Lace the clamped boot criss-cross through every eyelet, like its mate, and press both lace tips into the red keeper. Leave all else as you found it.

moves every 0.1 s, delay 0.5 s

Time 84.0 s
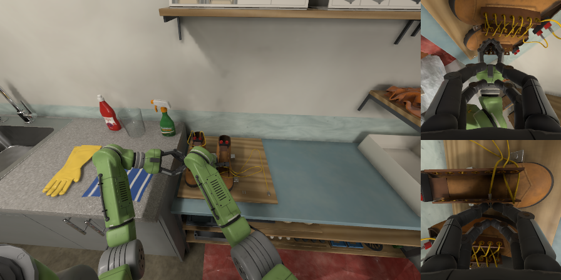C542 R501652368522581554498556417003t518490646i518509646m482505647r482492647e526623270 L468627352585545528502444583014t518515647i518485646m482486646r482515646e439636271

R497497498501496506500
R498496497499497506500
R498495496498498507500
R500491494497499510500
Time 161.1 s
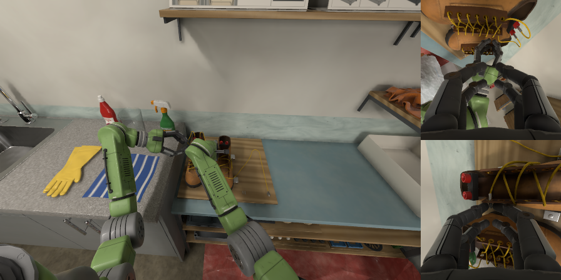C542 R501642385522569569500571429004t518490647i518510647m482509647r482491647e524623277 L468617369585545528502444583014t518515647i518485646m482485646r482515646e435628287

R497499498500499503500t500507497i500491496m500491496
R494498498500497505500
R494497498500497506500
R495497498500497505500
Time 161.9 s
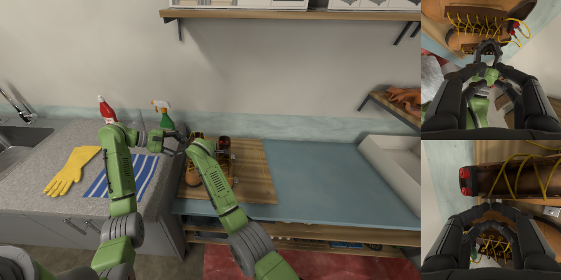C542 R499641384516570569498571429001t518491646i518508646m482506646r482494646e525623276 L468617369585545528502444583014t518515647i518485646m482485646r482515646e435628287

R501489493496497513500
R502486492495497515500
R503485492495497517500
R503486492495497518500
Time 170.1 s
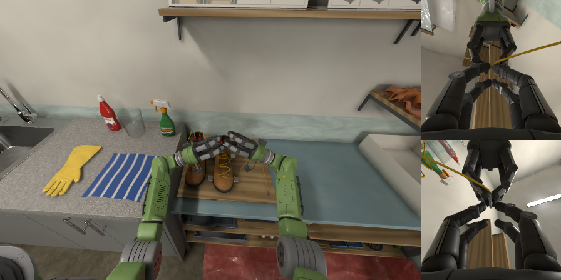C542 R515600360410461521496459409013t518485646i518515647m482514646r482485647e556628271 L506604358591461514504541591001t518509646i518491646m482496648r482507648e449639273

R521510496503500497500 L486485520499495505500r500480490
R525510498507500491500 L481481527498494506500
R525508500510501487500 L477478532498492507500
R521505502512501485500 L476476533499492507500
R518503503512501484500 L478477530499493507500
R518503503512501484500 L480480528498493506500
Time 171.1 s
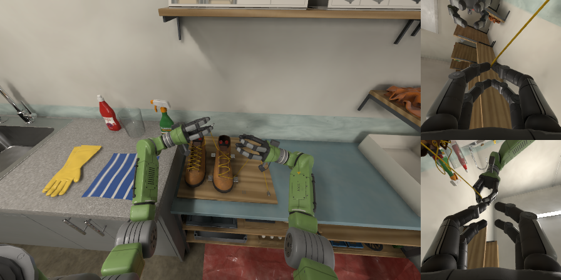C542 R528605359404479518487477403013t518485646i518515647m482515646r482485646e563625276 L492591378593474527486542590000t518508646i518492646m482496647r482507647e443630287

R518503502512501485500 L494493509500499501500
R518503502512501485500 L495494507
R518503502512501484500 L496494507
R517503502512501484500 L496495506
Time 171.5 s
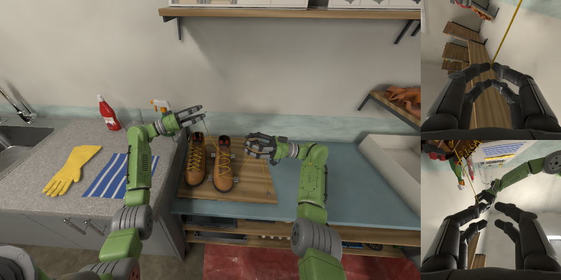C542 R536607360402500517483498402013t518485646i518515647m482515646r482485646e568620280 L485585387592478532480543588000t518508646i518492646m482496647r482507647e440624294

R517504502512501485500 L497496504500499501500
R517503502512501485500 L499498502
R517503502512501484500
R517504502512501484500 L501500498
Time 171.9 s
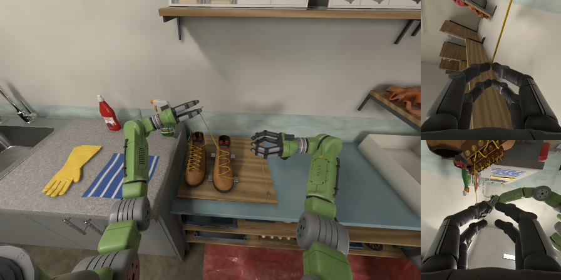C542 R543609362404519520483520403013t518485646i518515647m482515646r482485646e571617282 L483583391592478533479543588000t518508646i518492646m482496647r482507647e439620298

R517504502512501485500
R517503501511501485500
R513502501509501488500
R507502500
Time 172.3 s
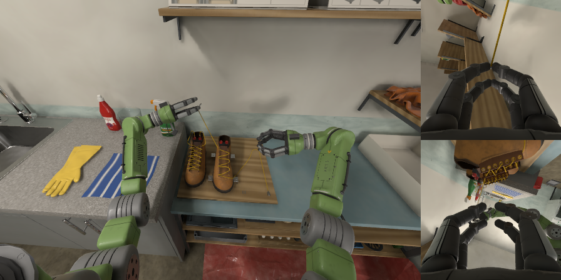C542 R550611363411536527489540409013t518485646i518515647m482515646r482485646e573615282 L481582393592479533478542588000t518508646i518492646m482496647r482507647e438619299

hold
hold
hold
Rt500497501i500503501m500503501r500497501
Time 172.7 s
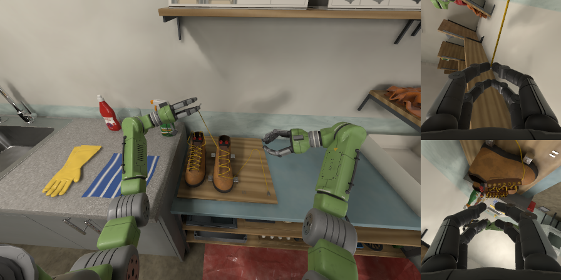C542 R557613365420549535498555417013t518485646i518515647m482515646r482485646e574615282 L481582392592479534478542588000t518508646i518492646m482496647r482507647e438619299

Rt500483505i500517504m500517505r500483505
Rt500466506i500538505m500538505r500462505
Rt500452501i500546501m500551500r500450500
Rt500460496i500543495m500543495r500457495
Rt500475495m500526495
Rt500488496m500511497
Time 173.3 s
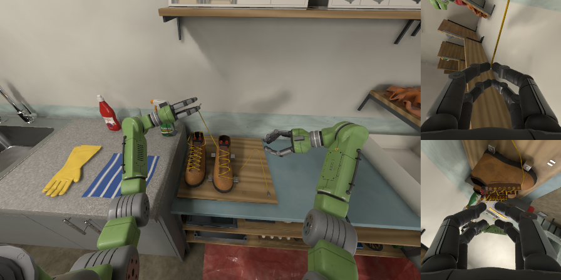C542 R557613365421550535498556417017t518484647i518516647m482516647r482483647e574616282 L481582392592479534478542588000t518508646i518492646m482496647r482507647e438619299

Ri500505499
Rt500497499i500502500
Rt500499500
Rt500512500i500493500m500495500r500506500 L503503498494498497500i500515493m500519490r500481490
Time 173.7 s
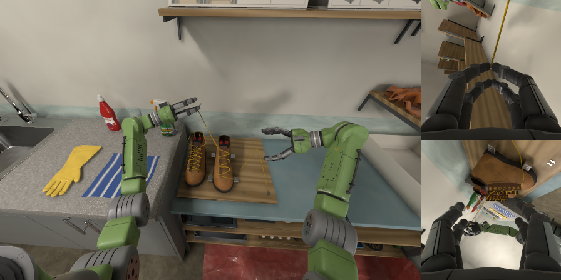C542 R557613365421550535498556417116t518433649i518565649m482567649r482432649e574616282 L481582392592479534478542588000t518508646i518492646m482496647r482507647e438619299

Rt500514500i500488500m500489500r500511500 L506508496484494494500t500491496i500514494m500518491r500482491
Ri500489500m500489500r500512500 L508512494476490491500
Rt500507499i500489499m500490499r500511499 L509514493472488489500
Rt500506500i500489500m500490499r500511500 L510515494471487488500i500513494m500517491r500483492
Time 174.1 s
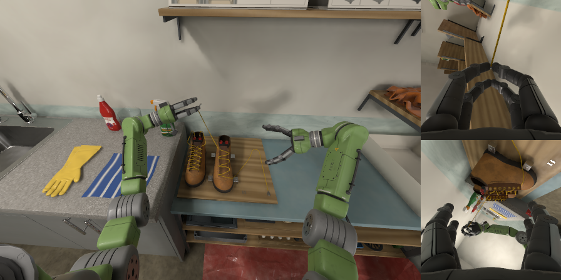C542 R557613365421550535498556417126t518425646i518574647m482574647r482426647e574616282 L481582392592479534478542588000t518508646i518492646m482496647r482507647e438619299

R501500499t500506500i500489500m500489500r500512500 L510515495470487488500
Rt500506500i500488500m500488500r500513500 L510515495470487488500t500492496
Rt500506500i500489497m500488498r500512497 L510515494470487489500
Rt500507500i500489492m500488494r500512491 L509514494470487489500
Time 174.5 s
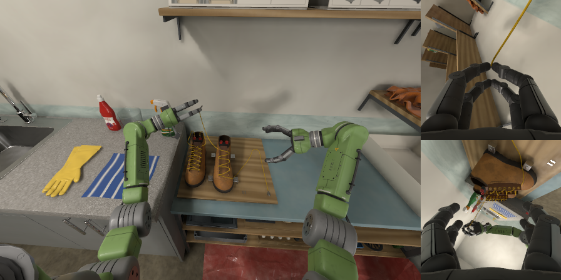C542 R557613365421550535498556417108t518438646i518562647m482563647r482438647e574616282 L483586392586481548475566571000t518508646i518492646m482496648r482507647e442626288

Rt500508500i500487486m500488488r500513485 L509513495470487489500
Rt500509497i500488487m500488486r500511487 L508513496469487489500
Rt500509494i500489492m500489490r500511493 L507513496469487490500
Rt500509490i500490497m500490495r500510498 L506512496468488491500
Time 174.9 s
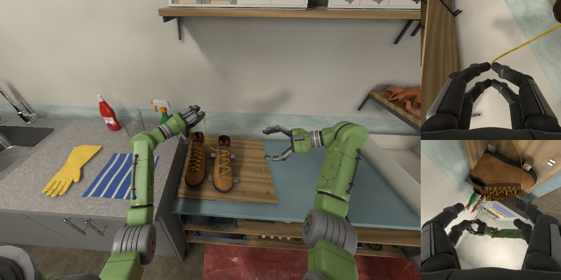C542 R557613365421550535498556417086t518446646i518548647m482549647r482453646e574616282 L486593391572494569478593530000t518508646i518492646m482496648r482507647e447629276

Rt500512487i500491499m500490499r500511500 L504510496467489492500
Rt500511490i500488499m500488499r500511499 L502508496467489493500
Rt500509495i500494500m500495500r500506500 L502508497467489494500
Rt500506499i500495500m500495500r500504500 L501507497467490494500
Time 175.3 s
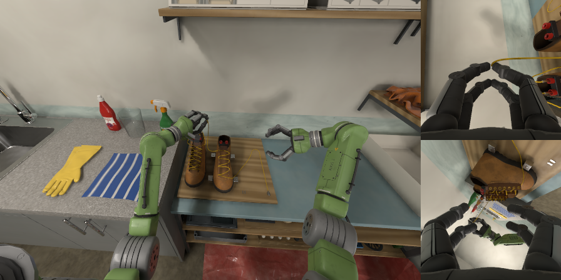C542 R557613365421550535498556417058t518457645i518531633m482532633r482469632e574616282 L489599389559518579493598483000t518508646i518492646m482496648r482507647e451624272

Rt500505500i500497500m500497500r500502500 L501507497467490494500
Rt500506500 L501507497467490494500
Rt500507500 L501508498467490494500
Rt500506500 L501509498469487493500
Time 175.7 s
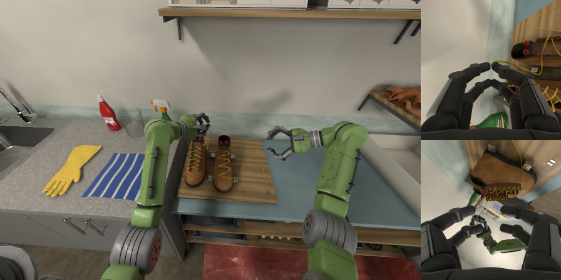C542 R557613365421550535498556417033t518471631i518520631m482520631r482481631e574616282 L490604388550548572509580440000t518508646i518492646m482496648r482507647e453613279

Rt500501499i500498499m500498499r500502499 L503511500472482493500
Rt500502498i500495498m500495498r500505498 L507513502478477494500
Rt500501500i500499500m500499500r500501500e498499501 L511514504485471495500e507500505
Rt500502501i500502501m500501501r500498501 L513515505492467497500
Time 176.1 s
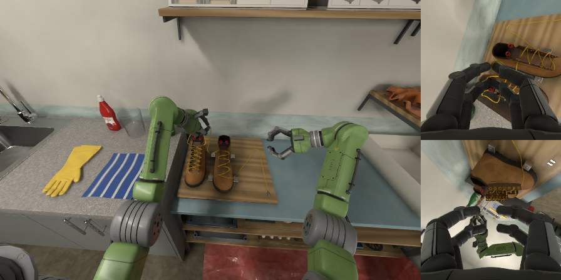C542 R557613365421550535498556417022t518478631i518516631m482517631r482484631e574616282 L490608386546574549526541413000t518508646i518492646m482496648r482507647e454596290

Rt500501501i500503501r500497501 L515514506497466499500
L518514505500468500500
L521514502501472500500
L523513499501478500500
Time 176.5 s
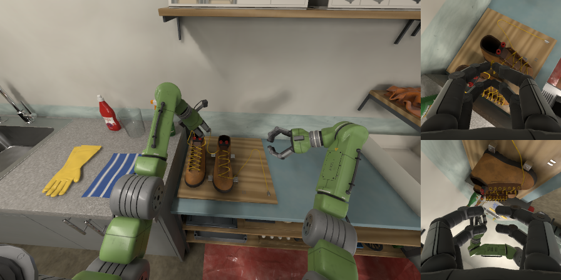C542 R557613365421550535498556417014t518483630i518513630m482513629r482487630e574615282 L492614387541585532559502419000t518508646i518492646m482496648r482507647e457588295

L523511496501486500500
L522510494501491501500
L519509494501494501500
L514509495501496500500
